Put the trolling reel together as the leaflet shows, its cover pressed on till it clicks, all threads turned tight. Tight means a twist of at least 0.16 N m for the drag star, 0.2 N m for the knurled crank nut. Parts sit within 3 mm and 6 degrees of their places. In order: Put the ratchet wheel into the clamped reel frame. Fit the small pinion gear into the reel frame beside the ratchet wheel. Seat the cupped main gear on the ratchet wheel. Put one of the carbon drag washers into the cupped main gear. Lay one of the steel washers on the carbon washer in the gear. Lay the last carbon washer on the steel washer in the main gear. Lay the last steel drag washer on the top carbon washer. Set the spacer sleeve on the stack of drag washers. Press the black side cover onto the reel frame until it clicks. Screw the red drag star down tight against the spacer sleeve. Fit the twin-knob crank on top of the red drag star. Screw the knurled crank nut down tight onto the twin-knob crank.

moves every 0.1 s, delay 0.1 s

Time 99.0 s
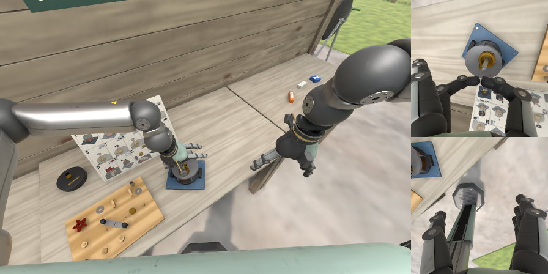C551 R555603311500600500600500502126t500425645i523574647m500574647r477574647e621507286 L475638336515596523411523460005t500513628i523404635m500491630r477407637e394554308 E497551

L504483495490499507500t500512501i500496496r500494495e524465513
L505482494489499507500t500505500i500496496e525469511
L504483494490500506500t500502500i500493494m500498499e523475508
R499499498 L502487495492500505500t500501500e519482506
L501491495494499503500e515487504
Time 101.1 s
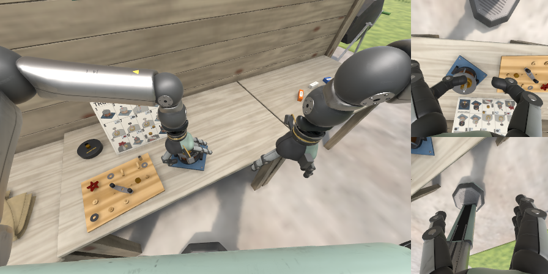C551 R555603310500600500600500502126t500425645i523574647m500574647r477574647e621507286 L477627332500600500410500455041t500530629i523397629m500471630r477397629e411533315 E497551

B442464541
B439463542
B440464542
B440464542
B442465540
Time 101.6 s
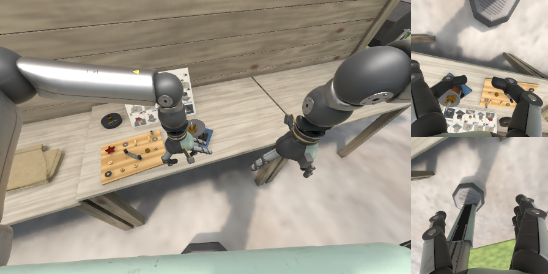C551 R555603311500600500600500502126t500425645i523574647m500574647r477574647e621507286 L477627332500600500410500455041t500530629i523397629m500471630r477397629e410533315 E497551

B445467538
B448469537
B452472533
B457474530
B463478526
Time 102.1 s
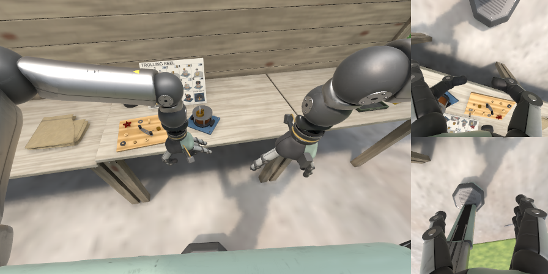C551 R555603311500600500600500502126t500425645i523574647m500574647r477574647e620507287 L477627332500600500410500455041t500530629i523397629m500471630r477397629e410533316 E497551

B470482521
B476487516
L498500501 B483491512
B490495507
hold
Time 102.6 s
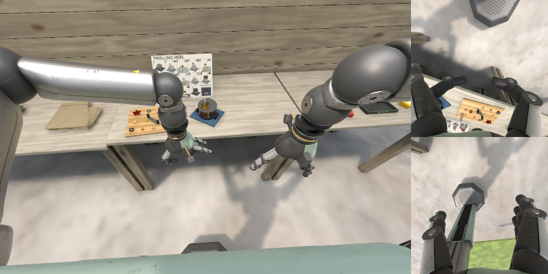C551 R554603311499600500600501502126t500425645i523574647m500574647r477574647e620507288 L477627333500600500410500455041t500530629i523397629m500471630r477397629e410533316 E497551

hold
hold
hold
hold
hold
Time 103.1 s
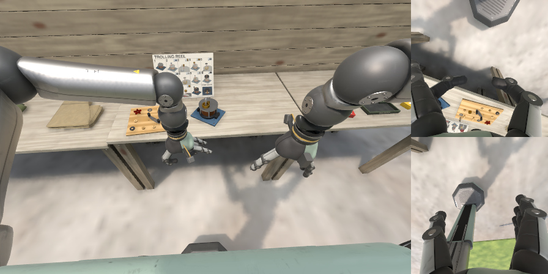C551 R555603311500600500600500502126t500425645i523574647m500574647r477574647e621507286 L477627332500600500410500455041t500530629i523397629m500471630r477397629e411533315 E497551

E489498
E466492
E436485
E404477
E376470
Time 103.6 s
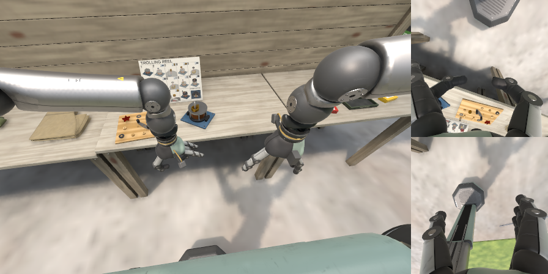C550 R545604316500600500599500513126t500425645i523574647m500574647r477574647e614507300 L466628329500600500416500445041t500530629i523397629m500471630r477397629e402533304 E490549

E357465
E346462
E345462
E355465
E373469
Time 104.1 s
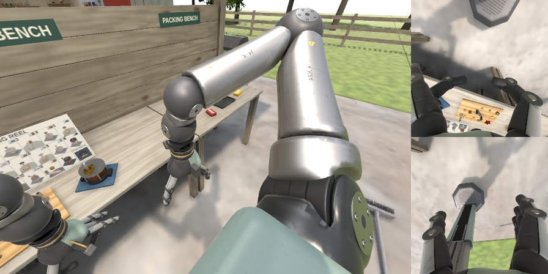C539 R477607322500600500563500578126t500425645i523574647m500574647r477574647e538510357 L411631277500600500476500403041t500530629i523397629m500471630r477397629e380537215 E447539

E399476
E433484
hold
hold
hold
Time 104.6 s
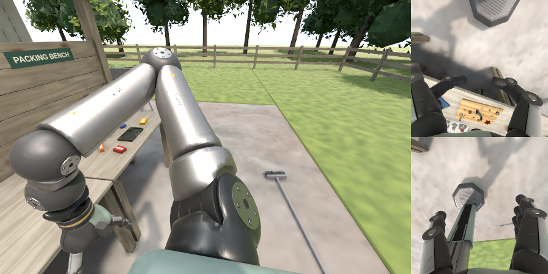C532 R435609297500600500517500599126t500425645i523574647m500574647r477574647e471513358 L399633225500600500527500404041t500530629i523397629m500471630r477397629e404539156 E418532

hold
hold
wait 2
R501499499500491500500
R501499499500480500500
R501499499500468500500
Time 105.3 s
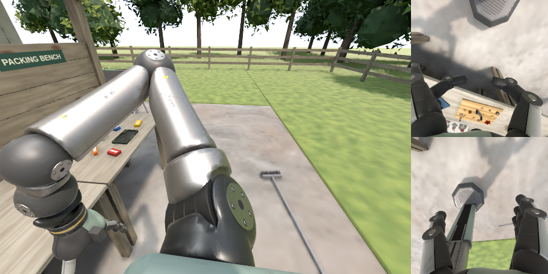C532 R434609296500600499510501599126t500425645i523574647m500574647r477574647e469513357 L400633224500600500529500404041t500530629i523397629m500471630r477397629e405539155 E417532

R501499499500460500500e498500499
R501499499500456501500
R501499499500455501500
R501499499501455500500e496500498
R501499499501457500500
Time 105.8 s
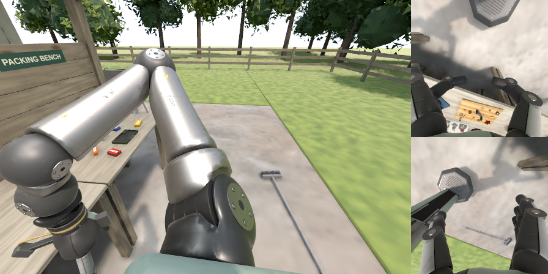C532 R434609296500600499441501581126t500425645i523574647m500574647r477574647e470512357 L400634224500600500529500404041t500530629i523397629m500471630r477397629e405539155 E417532

R501500499500465500500
R501499499500475500500
R501499499500486500500
hold
hold
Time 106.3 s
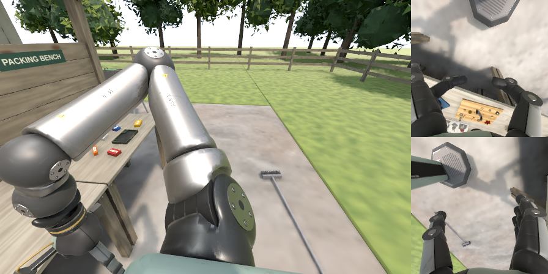C532 R434609296501600500407501537126t500425645i523574647m500574647r477574647e469512357 L400633224500600500529500404041t500530629i523397629m500471630r477397629e405539155 E417532

hold
hold
R502499498
R502498497
hold
hold
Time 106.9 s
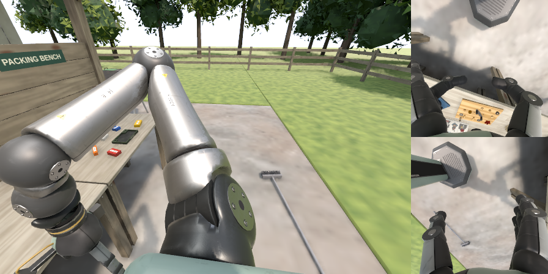C532 R434609296501600500407501536126t500425645i523574647m500574647r477574647e469512356 L400633224500600500529500404041t500530629i523397629m500471630r477397629e405539155 E417532

hold
E507501
E526505
E555510
E588516
E617521
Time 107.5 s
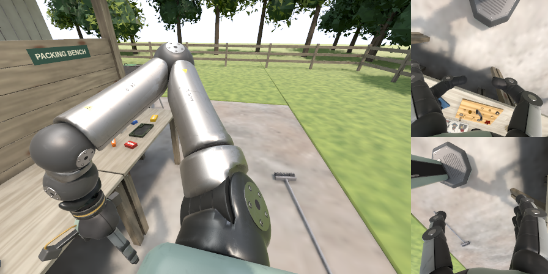C533 R444609305501600500413501549126t500425645i523574647m500574647r477574647e487511360 L400633238500600500515500401041t500530629i523397629m500471630r477397629e396539169 E425533

E639526
E651528
E654529
E646527
E628523
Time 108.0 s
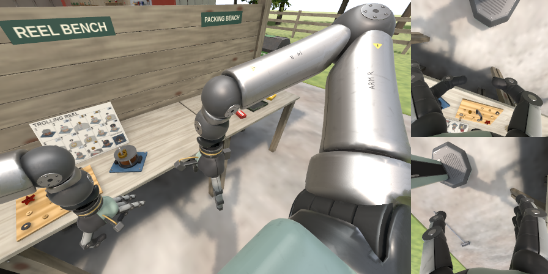C541 R511606325500600499471501596126t500425645i523574647m500574647r477574647e580508335 L433630307500600500443500418041t500530629i523397629m500471630r477397629e382536259 E468541

E600518
E567512
hold
hold
hold
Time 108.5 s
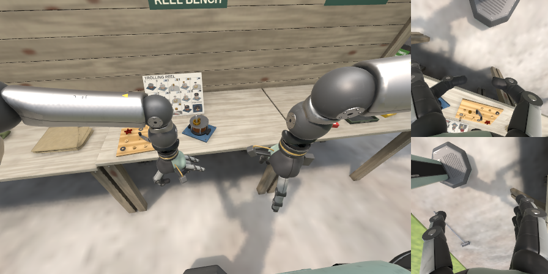C546 R550604312500600499514501599126t500425645i523574647m500574647r477574647e616507292 L471629329500600500413500450041t500530629i523397629m500471630r477397629e406534308 E494546

hold
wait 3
B501499499
B504497494
B508493487
R501500500 B512488480
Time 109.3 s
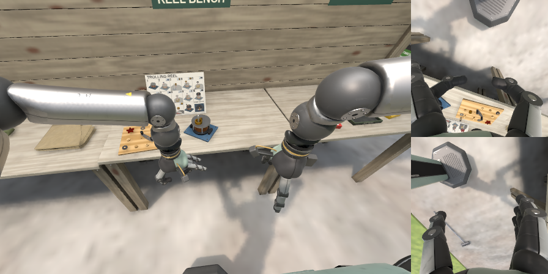C546 R551604312500600499515501599126t500425645i523574647m500574647r477574647e617507291 L473629330500600500413500451041t500530629i523397629m500471630r477397629e407534310 E494546

B516483474
B519479468
B522476462
B526472455
B529468449
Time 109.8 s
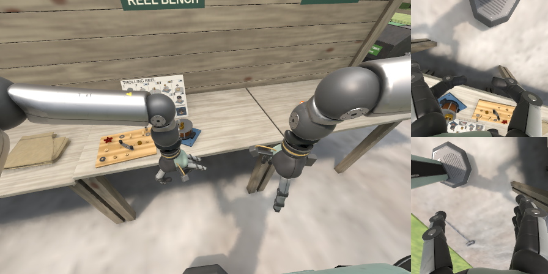C546 R551604312500600499515501599126t500425645i523574647m500574647r477574647e617507291 L473629330500600500413500451041t500530629i523397629m500471630r477397629e407534309 E494546

B532465445
B534462440
B537459435
B539456431
B542453427
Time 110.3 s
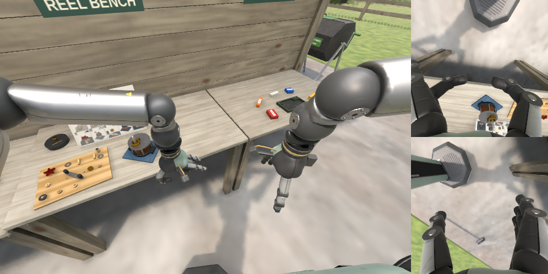C546 R551604312500600499515501599126t500425645i523574647m500574647r477574647e618507290 L473629329500600500413500451041t500530629i523397629m500471630r477397629e407534309 E494546

B542451425
B544449421
B545448419
B546447418
B546446417
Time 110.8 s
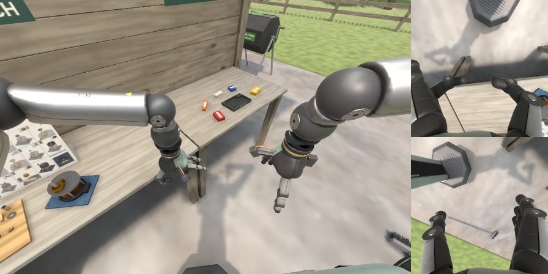C546 R551604311500600499515501599126t500425645i523574647m500574647r477574647e618507290 L473629329500600500413500451041t500530629i523397629m500471630r477397629e407534309 E494546

B547445416
B548444414
B546447417
B546446416
B545448419
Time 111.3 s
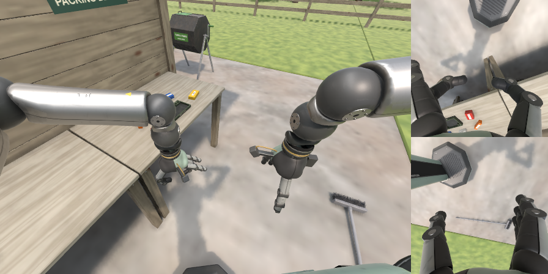C546 R551604311500600499515501599126t500425645i523574647m500574647r477574647e618507290 L473629329500600500413500451041t500530629i523397629m500471630r477397629e407534308 E494546

B544449421
B542451425
B541453428
B540455429
B537458433
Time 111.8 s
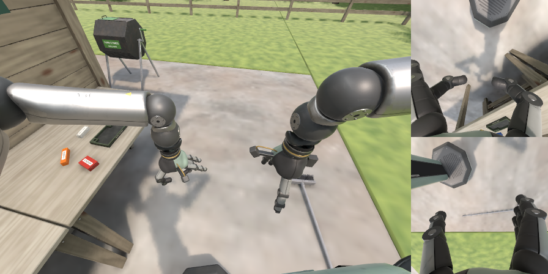C546 R550604311500600499515501599126t500425645i523574647m500574647r477574647e617507290 L472629329500600500413500451041t500530629i523397629m500471630r477397629e406534308 E494546

B535461438
B533464443
B530468449
B526472456
B523475461
